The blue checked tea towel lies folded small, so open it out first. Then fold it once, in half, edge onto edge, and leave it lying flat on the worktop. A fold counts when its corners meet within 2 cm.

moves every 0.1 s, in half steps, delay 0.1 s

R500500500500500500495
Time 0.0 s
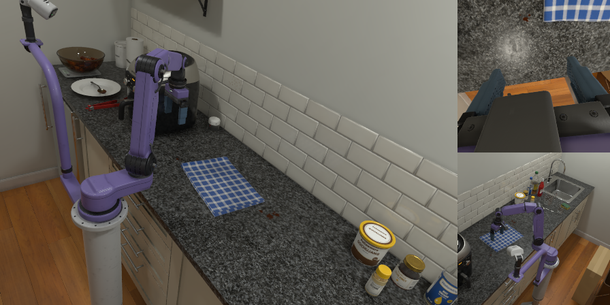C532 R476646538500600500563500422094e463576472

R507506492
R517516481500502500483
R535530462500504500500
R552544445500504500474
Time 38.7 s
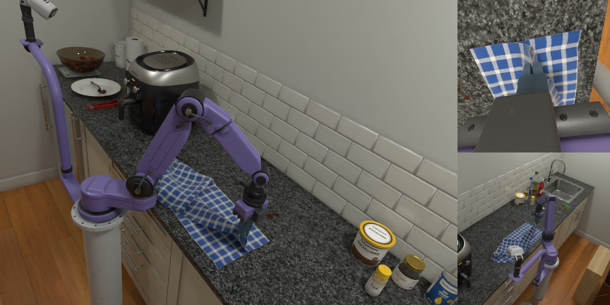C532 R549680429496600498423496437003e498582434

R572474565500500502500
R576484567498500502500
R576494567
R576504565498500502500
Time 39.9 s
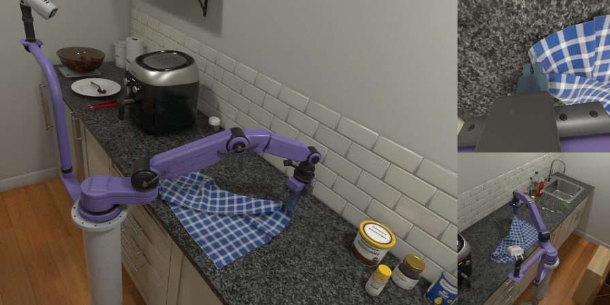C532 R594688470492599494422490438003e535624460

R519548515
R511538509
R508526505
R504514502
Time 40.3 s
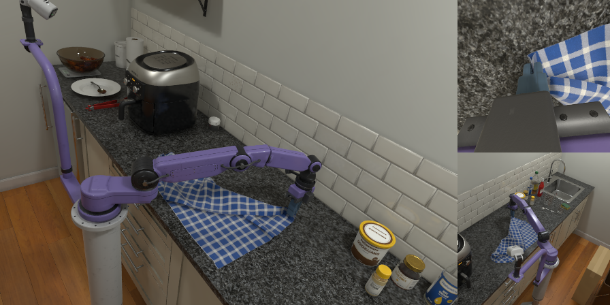C532 R598697473492599493422489438003e537635462

hold
hold
R500500500500500500521
hold
hold
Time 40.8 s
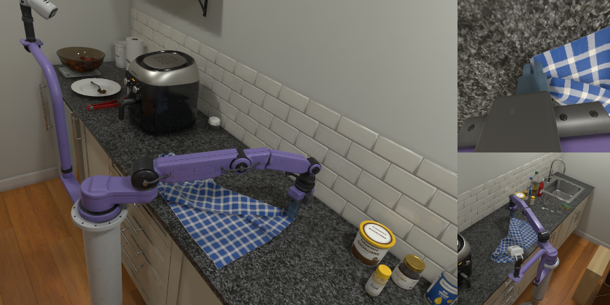C532 R598698473492599493422490438003e537637462

hold
hold
R502492500
R502482500
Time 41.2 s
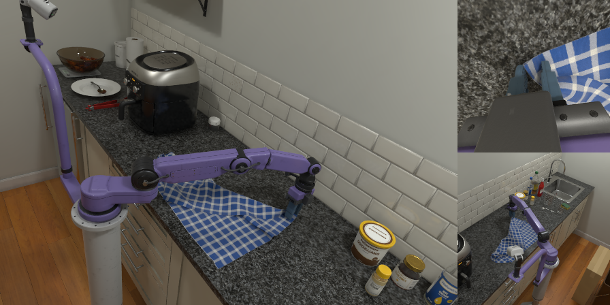C532 R598698473492599493422489438024e537638462

R502468502
R502456502e502514502
R500466502e502510502
R498486500
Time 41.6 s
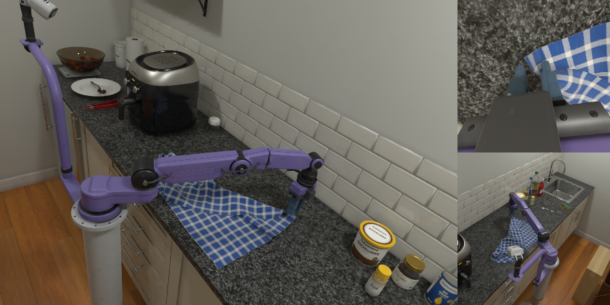C532 R599692474492599493422490438024e538639462

hold
hold
R496498502500498500503e492458503
R488496503502496500500e484420505
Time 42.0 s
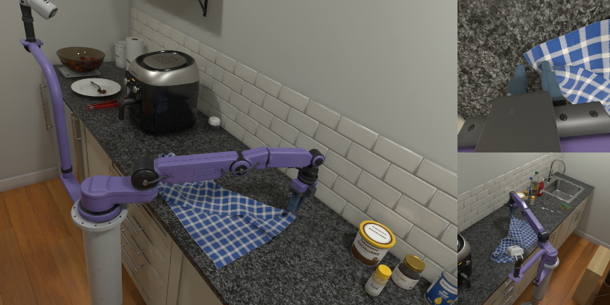C532 R599690474492599493422490438024e538640462

R480494503
R480494501500496500500
R472490504500494498503
R456486505500492498500e461424513
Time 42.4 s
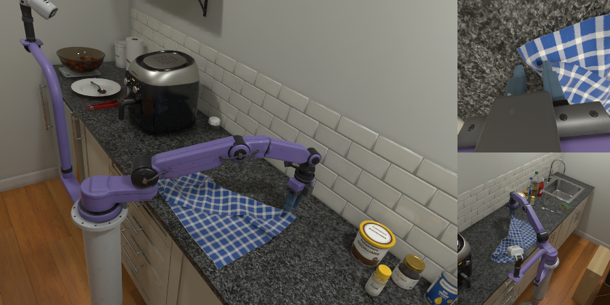C532 R595689474492599494424490436027e534625463

R443484506502490500500e453426519
R433484508502488500505e445430518
R419478509502486500500e433424516
R405474512502484500504
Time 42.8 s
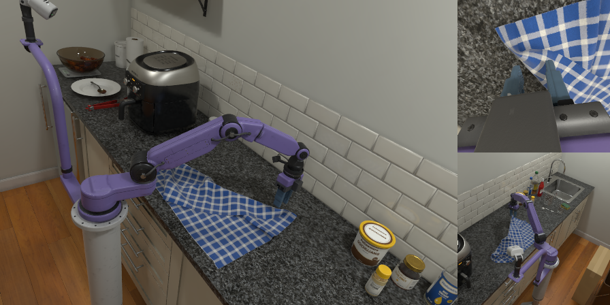C532 R581685476494600495430492429035e519604467

R399472511502482500500
R397472511502482500505
R395472511502482500500
R395476511502482500500
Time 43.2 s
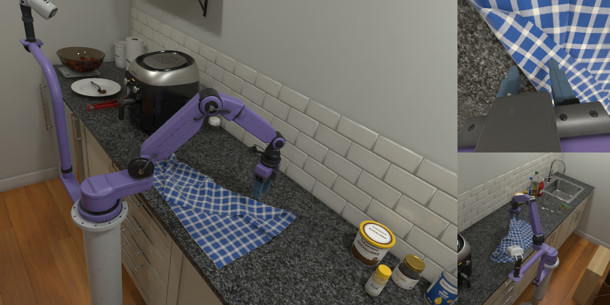C532 R562679478496600496439494421044e505591468

R395484511502482500500
R395494513502482500500
R395508513502482500500
R395518513502482502503
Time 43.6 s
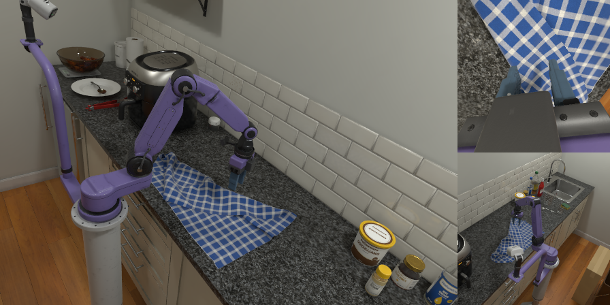C532 R536676480498600497452497412044e481579468

R395520513502480502500
R395520513502480500500
R395520513502482498500
R403520512502484500500
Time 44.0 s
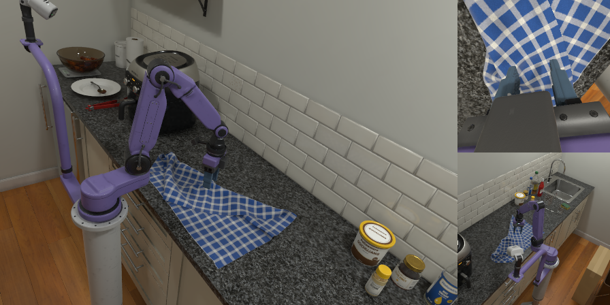C532 R515680483499600499464498407047e469576468

R429516507502488500500
R454510505500492500500
R464506506500494502500e471500516
R468506504500494502500e466500530
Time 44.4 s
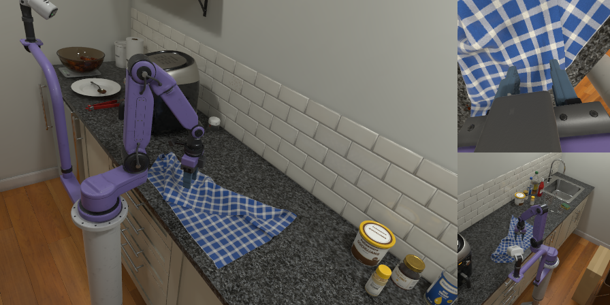C532 R499683485500600499473500404047e458575467

R468506504500494500500e464500528
R466506504502494500500e465500520
R462508503502492500500e465500518
R466508504500494500500e469500512
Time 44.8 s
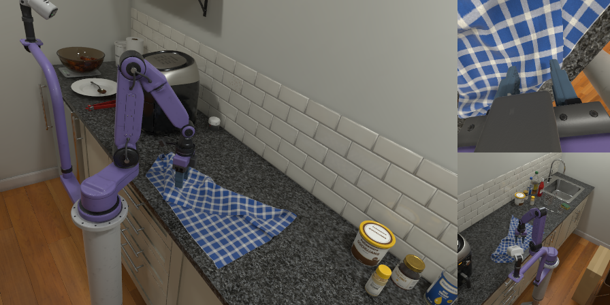C532 R490685486500600501479501402047e448576473

R480504501
hold
R500500500500500500500
hold
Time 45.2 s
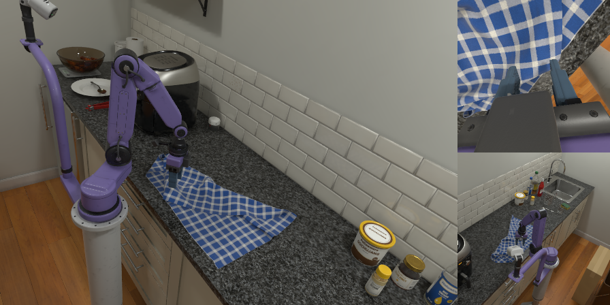C532 R487685486500600500481500402047e446576474

hold
R500510498
R500522496500502500500
R499536492500504500500
R497548488
R497548490500504500500
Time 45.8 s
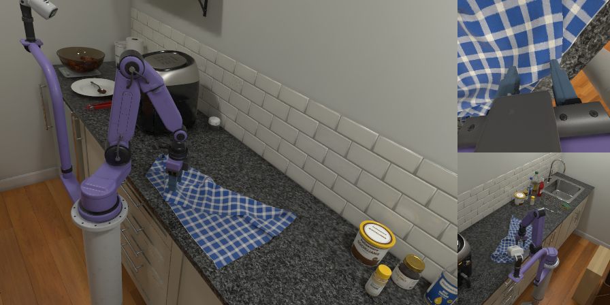C532 R487690485500600500479500402047e451576475

R498540494
R498526498
R500514500498500498497e504510504
R500504500498500498496
